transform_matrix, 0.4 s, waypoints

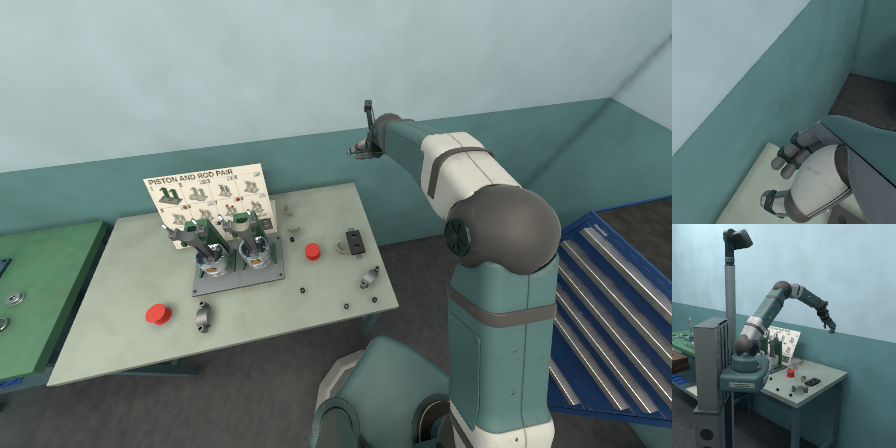R 510 569 365, -11 79 -60, 80 -29 -52, 24, tips 16 27 124, 24 66 125, 7 67 126. Base. Head 40 55. Camera -5 220 841, 44 37 -82, 64 -77 0
matrix: 0.588 0.801 -0.110 0.510 0.542 -0.290 0.789 0.569 0.600 -0.523 -0.605 0.365; gripper: 0.024; thumb: 0.016 0.027 0.124; index: 0.024 0.066 0.125; middle: 0.007 0.067 0.126
base: 0.000 0.000 0.000
head: 0.699 0.961

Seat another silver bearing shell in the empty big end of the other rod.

matrix: 0.588 0.801 -0.110 0.510 0.542 -0.289 0.789 0.569 0.601 -0.524 -0.604 0.365; gripper: 0.025; thumb: 0.016 0.028 0.124; index: 0.024 0.066 0.126; middle: 0.007 0.066 0.126
base: 0.000 0.000 0.231
